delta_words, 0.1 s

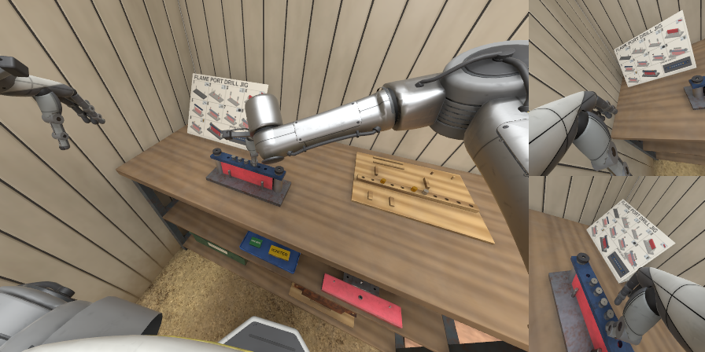R -38 379 480, -1 100 1, -17 -1 99, 19, tips 15 26 134, 16 76 135, 7 47 75, -11 44 66. L -457 227 400, 0 100 0, 12 0 -99, 104, tips 9 10 133, 25 -112 135, 6 -113 135, -11 -113 131. Base. Camera 511, 0 70 72, 100 0 0

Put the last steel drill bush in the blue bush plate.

R right 16 up 16 near 2 tipaway 0 close 1t500500500i500500500m500500502r500499504 L right 0 B500500500
